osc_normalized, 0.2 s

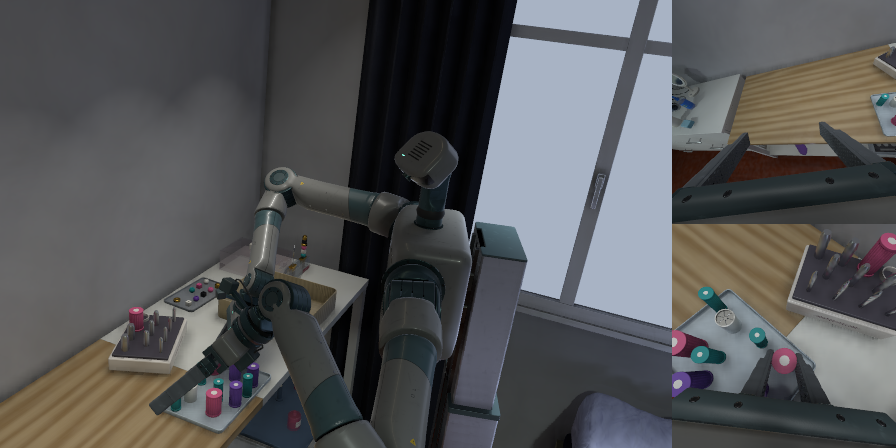R 578 -64 51, 42 14 -90, 32 -95 0, 39. L 469 491 370, 67 11 -73, -8 -97 -22, 128. Base. Camera 139 1345 1059, 9 -93 -36, -99 -14 10

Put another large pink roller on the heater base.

[-0.001, 0.001, 0.044, 0.000, 0.000, 0.000, 1.00, 0.000, 0.000, 0.000, 0.000, 0.000, 0.000, -1.00, 0.000, 0.000, 0.000]
